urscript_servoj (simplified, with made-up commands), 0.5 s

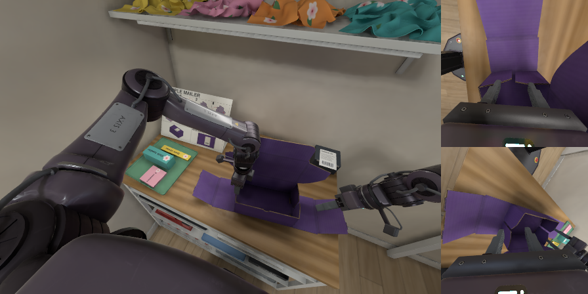R joints 94 54 -114 93 -53 27 95, 487 -195 164, -8 50 -86, -59 67 45, 44. L joints 95 24 -122 93 -60 3 71, 475 110 106, 0 0 -100, 100 4 0, 59. Torso joints 815. Base. Camera 126 32 725, 61 29 -74, 43 -90 0
right: servoj([1.6343, 0.9433, -1.9886, 1.6159, -0.9200, 0.4781, 1.6561])
right: rq_move(152)
left: servoj([1.6619, 0.4164, -2.1215, 1.6236, -1.0518, 0.0531, 1.2405])
left: rq_move(119)
set_torso([0.815])
set_base([0.000, 0.000, 0.0000])

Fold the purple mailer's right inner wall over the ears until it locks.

right: servoj([1.5730, 0.9326, -2.0227, 1.2721, -0.9833, 0.6666, 1.7263])
left: servoj([1.6430, 0.4132, -2.1321, 1.6143, -1.0373, 0.0447, 1.2356])
left: rq_move(117)
set_base([0.000, 0.000, -0.0001])
